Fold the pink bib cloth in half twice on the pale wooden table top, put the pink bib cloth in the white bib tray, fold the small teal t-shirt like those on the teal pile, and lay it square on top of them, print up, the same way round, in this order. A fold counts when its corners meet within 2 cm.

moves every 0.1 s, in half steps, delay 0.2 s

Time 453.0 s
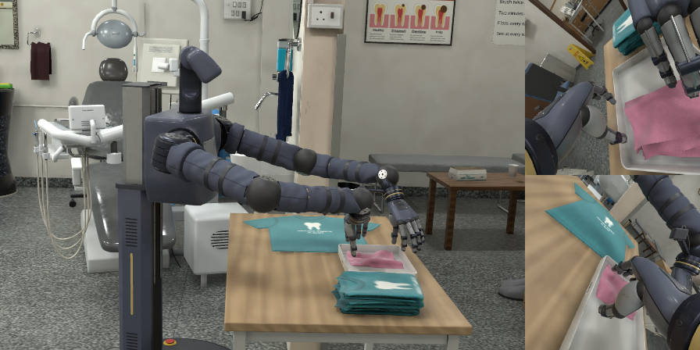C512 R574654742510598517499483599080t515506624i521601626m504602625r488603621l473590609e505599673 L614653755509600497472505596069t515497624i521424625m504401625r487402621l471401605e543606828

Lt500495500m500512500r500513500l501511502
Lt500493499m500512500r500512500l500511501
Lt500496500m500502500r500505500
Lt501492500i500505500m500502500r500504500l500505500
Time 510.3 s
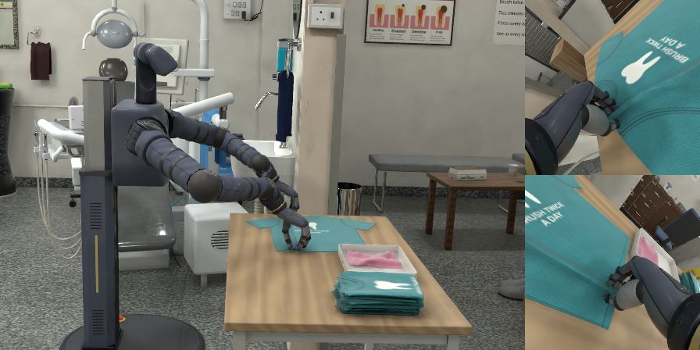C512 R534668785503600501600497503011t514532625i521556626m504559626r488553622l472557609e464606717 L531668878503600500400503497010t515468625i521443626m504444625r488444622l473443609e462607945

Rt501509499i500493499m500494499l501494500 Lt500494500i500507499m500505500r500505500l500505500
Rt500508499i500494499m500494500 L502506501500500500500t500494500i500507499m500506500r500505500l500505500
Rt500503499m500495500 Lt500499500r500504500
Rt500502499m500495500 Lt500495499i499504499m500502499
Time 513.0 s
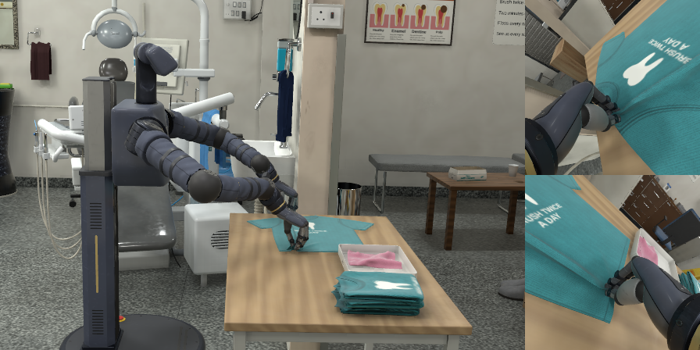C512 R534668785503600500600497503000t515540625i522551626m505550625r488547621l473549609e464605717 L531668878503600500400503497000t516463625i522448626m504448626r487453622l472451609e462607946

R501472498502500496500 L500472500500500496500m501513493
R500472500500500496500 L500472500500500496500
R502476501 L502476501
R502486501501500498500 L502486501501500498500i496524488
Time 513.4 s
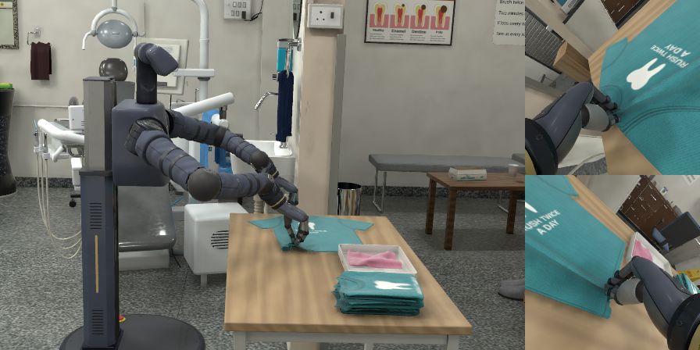C512 R534662785506600500600494503000t515541625i522551626m505550625r488547621l473549609e463604716 L531663878506600500400506497000t516463625i522448626m503448626r487453622l472451609e462606947

L500494500
hold
hold
hold
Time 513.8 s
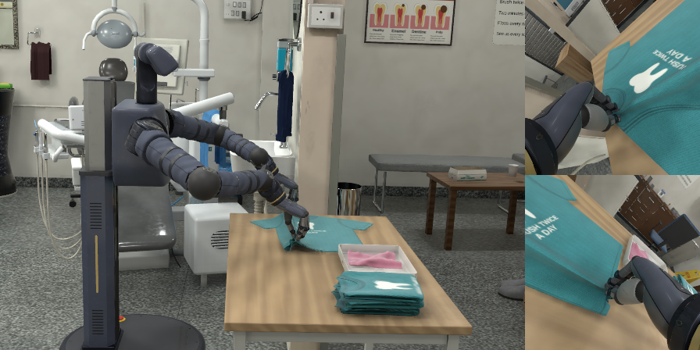C512 R534661785507600500600493503000t515541625i522551626m505551625r488547621l473549609e463603716 L532661878507600500400507497000t516463625i522448626m503448626r487453622l472451609e462605947

R500512500498500504500 L500506500499500502500
R500522500500500506500 L500510500498500504500
R500528500500500506500 L500512500500500504500e506496496
R500526500500500506500e505502504 L500510500500500504500
R498516499 L500506500
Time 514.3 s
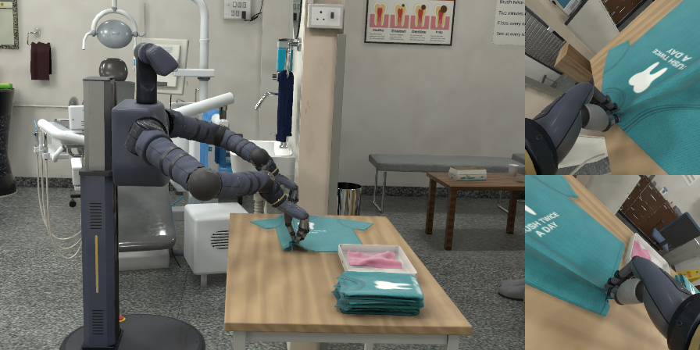C512 R534664785504600500600496503000t515541625i522551626m505551625r488547621l473549609e464605717 L532662878505600500400505497000t516463625i522449626m503448626r487453622l472451609e462605947

hold
hold
hold
R500498500t505537480i497478489
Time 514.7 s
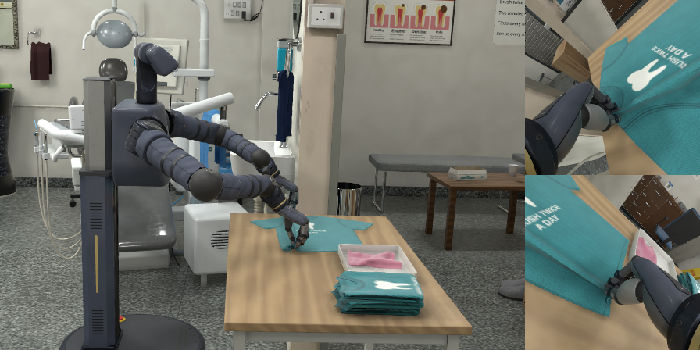C512 R534667785502600500600498503000t515541625i522551626m505550625r488547621l473549609e464604717 L531663878504600500400504497000t516463625i522449626m503448626r487453622l472451609e462605946

Rt503524489i498488495m500499498r499508502l498506501
Rt501497498i499509500m499515500r499517502l497520501
Rt500477500i500524500m499527501r500527502l498526501
Rt500472500i499524499m500524500r500523499l501523499
Ri500519499r501515498
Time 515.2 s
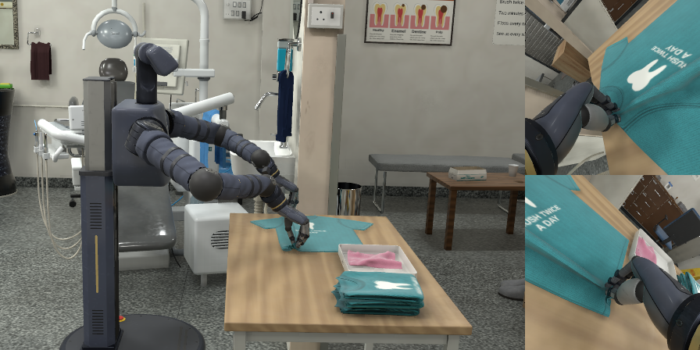C512 R534666785502600500600498503001t515541623i521556626m504558625r487558623l470560611e464604717 L531663878504600500400504497000t516463625i522449626m503448626r487453622l472451609e462605946

Rt500491500i500507499l502506499
Rt500499500m500501500
hold
hold
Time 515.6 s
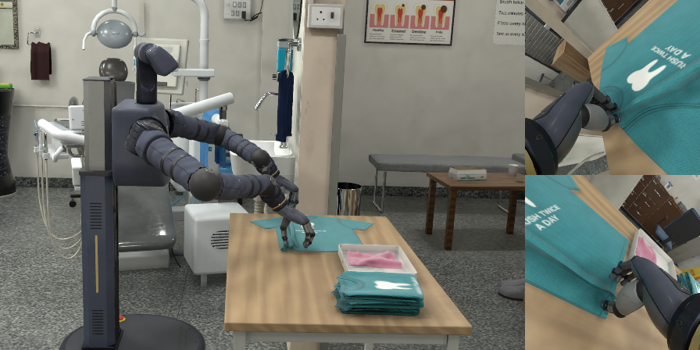C512 R534666785502600500600498503047t515515624i521578625m504577625r488577621l472579610e464604717 L531663878504600500400504497000t516463625i522449626m503448626r487453622l472451609e462605946

hold
R499504502
R499510502501500498500
R497512501500500496500
R497510501
R499506502501500498500
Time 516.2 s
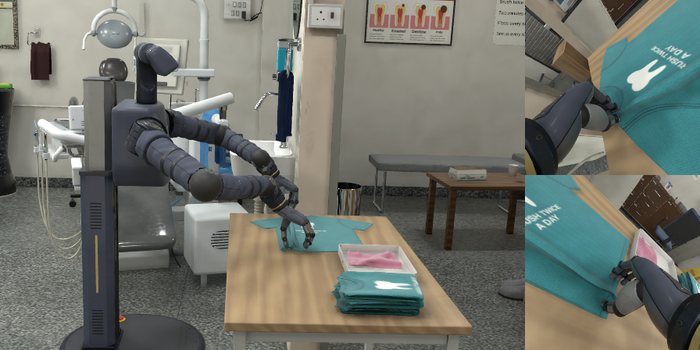C512 R534668785503600500600497503046t515516624i521578625m504577625r488578621l472579610e464605717 L531663878504600500400504497000t516463625i522449626m503448626r487453622l472451609e462605946

hold
hold
R496504498t501495500i500504500m500504500r500505500l500505500
R494504500t501485500i500512500m500513500r500513500l500513499
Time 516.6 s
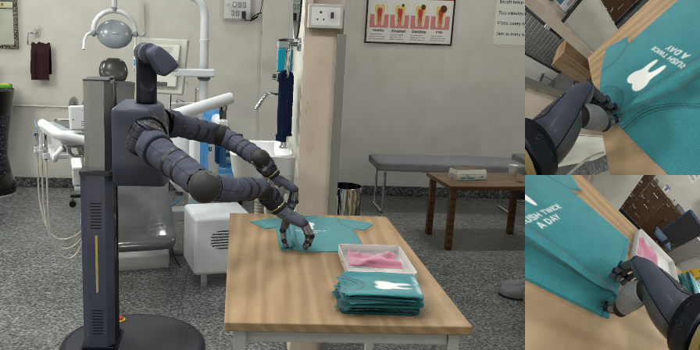C512 R534668785504600500600496503046t514516624i521578625m504577625r488578621l472579610e464606717 L531663878504600500400504497000t516463625i522449626m503448626r487453622l472451609e462605946

R492504499t501480499i500514500m500514500r500514500l500514498
R492504499t501480499r500510500
R492504499t501486499
R492502499t501492499
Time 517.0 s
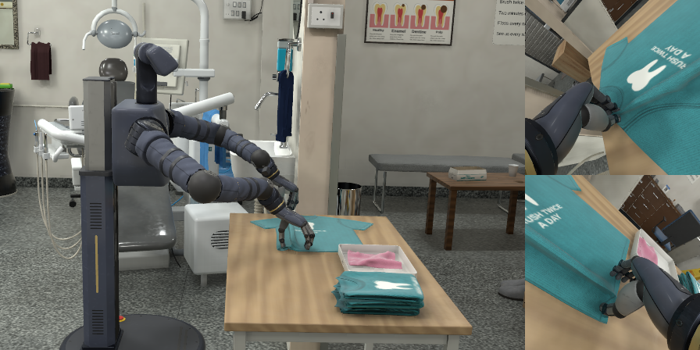C512 R533668785504600500600496503072t515503624i521590625m504590625r488590622l472593608e463606717 L531663878504600500400504497000t516463625i522449626m503448626r487453622l472451609e462605946

R491502501t500497499
R491502501t500501500i500498500m500499500r500498500l500499500
R492502499t500512502i500494500m500497500r500493500l500495501
R494502500t500520502i499491500m500495500l500495501
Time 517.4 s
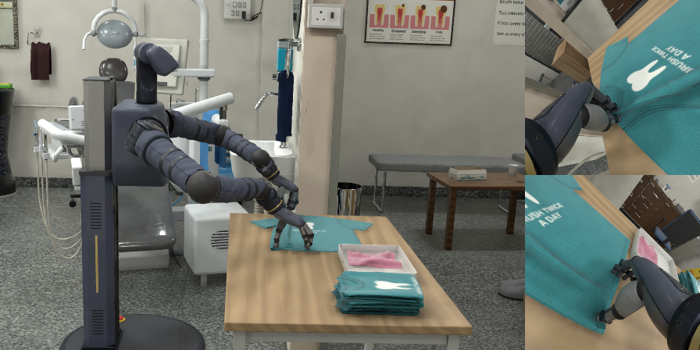C512 R531669785504600500600496503083t516494623i521592625m504592625r488592622l472593608e462606716 L531663878504600500400504497000t516463625i522449626m503448626r487453622l472451609e462605946

Rm500495500r500494500l499497500
Rt500512500i500496500r500496500l499499499
R501504498t500505500i500498500m500496500r500495500l499498499
Ri500498500m500496500r500494500l499498498
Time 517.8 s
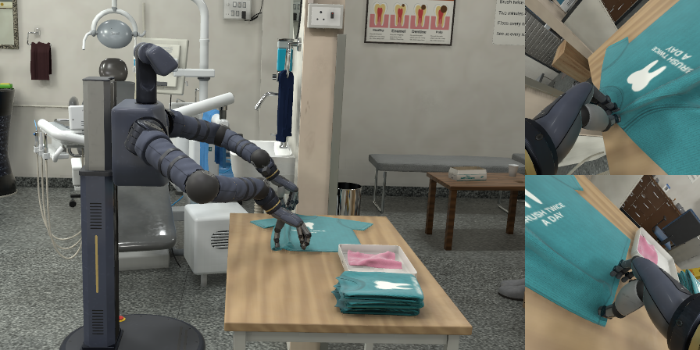C512 R530668785504600500600496503062t515508625i520583625m504587625r488585622l473583611e462606716 L531663878504600500400504497000t516463625i522449626m503448626r487453622l472451609e462605946

Ri500498500m500496500r500494500l500497498
Rt500501500l500498499
R501502498m500498500r500497500l500498500
R501492498
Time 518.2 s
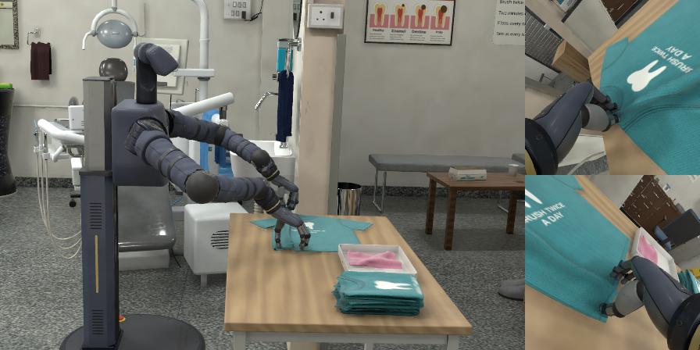C512 R530668785504600500600496503058t515509625i521581625m504583625r488578622l473580609e462606716 L531663878504600500400504497000t516463625i522449626m503448626r487453622l472451609e462605946

R501480498i500499500
R502482501m500499500r500499500l500499500
Rt499493499i500510500m500509500r500515500l500511500
Rt499491499i500512500m500511500l500513499
